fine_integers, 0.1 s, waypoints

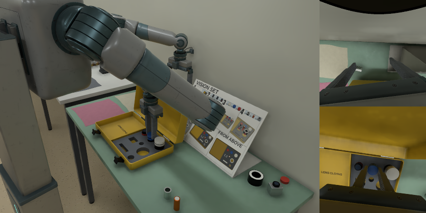R 422 -68 61, 0 0 -100, -19 -98 0, 38. L 722 29 177, 0 0 -100, 0 -100 0, 128. Base. Camera -258 -808 743, 62 63 -47, 71 -70 1
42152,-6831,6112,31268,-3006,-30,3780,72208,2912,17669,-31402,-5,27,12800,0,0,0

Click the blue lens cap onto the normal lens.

42133,-6880,5548,31295,-3000,-9,2780,72240,2838,17628,-31405,-1,27,12800,0,1,1
